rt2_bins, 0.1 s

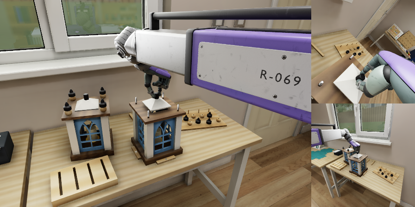R 717 43 251, 0 -1 -100, 23 -97 1, 0, tips 16 35 121, 16 63 122, 7 33 70, -8 29 64, -17 31 57. Base. Camera 88 312 550, 82 -35 -44, -39 -92 1

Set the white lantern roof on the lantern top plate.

0 129 128 126 128 128 128 255 128 128 128 128 128 128 128 128 128 128 128 128 128 128 128 128 128 128
